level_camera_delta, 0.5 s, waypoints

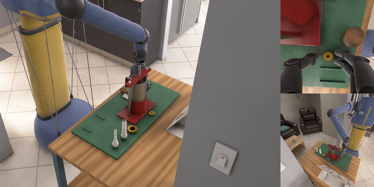R 43 1133 1430, 1 100 -1, -82 1 57, 44, tips 0 -34 176, 15 33 178, -15 32 178. Base. Camera 2030, 3 63 78, 100 -5 0

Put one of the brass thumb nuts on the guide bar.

R500505500500500500497t500504500i500496501m500497500 B500500500
